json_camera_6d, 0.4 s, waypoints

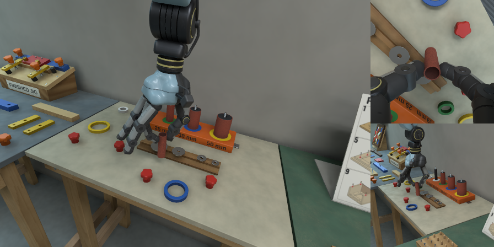R -62 31 504, -15 87 47, -87 11 -48, 17, tips 0 -22 175, 30 98 175, 0 19 177, -30 102 174. Camera 384, 12 -86 -49
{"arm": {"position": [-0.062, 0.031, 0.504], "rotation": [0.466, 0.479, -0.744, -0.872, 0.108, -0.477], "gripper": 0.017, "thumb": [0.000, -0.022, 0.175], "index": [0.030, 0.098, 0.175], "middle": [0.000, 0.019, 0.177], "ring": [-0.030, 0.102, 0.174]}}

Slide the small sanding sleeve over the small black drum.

{"arm": {"position": [-0.082, -0.052, 0.553], "rotation": [0.474, 0.478, -0.740, -0.868, 0.113, -0.483], "gripper": 0.003, "thumb": [0.000, -0.009, 0.171], "index": [0.030, 0.094, 0.176], "middle": [0.000, 0.000, 0.170], "ring": [-0.030, 0.108, 0.170]}}
